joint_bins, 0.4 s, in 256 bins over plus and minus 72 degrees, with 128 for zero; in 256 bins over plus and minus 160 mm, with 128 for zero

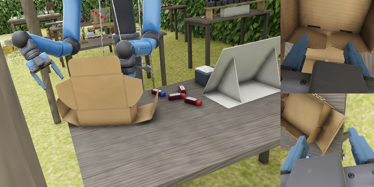R joints 17 12 103 36 -110 -41, 517 -221 203, 18 53 -83, 65 -70 -30, 76. L joints -14 10 92 0 -101 -76, 487 112 90, 2 0 -100, -100 1 -2, 68. Torso joints 768. Base. Camera 1475 331 536, -91 -16 -39, -13 99 -11

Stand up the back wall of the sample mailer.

141 134 95 125 128 152 207 128 128 128 128 128 128 184 128 128 128 128
